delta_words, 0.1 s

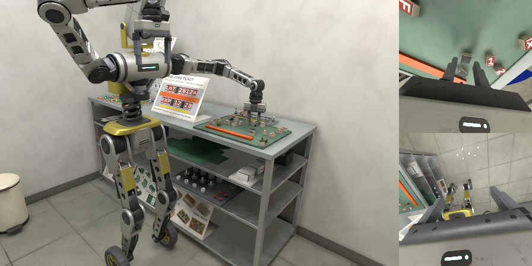R -151 59 879, 0 100 0, -66 0 -75, 110. L 304 411 1322, 0 100 0, 91 0 -42, 37. Base. Camera 1326, 1 34 94, 100 -2 0

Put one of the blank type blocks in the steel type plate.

R right 0 L down 5 tipaway 0 B500500500
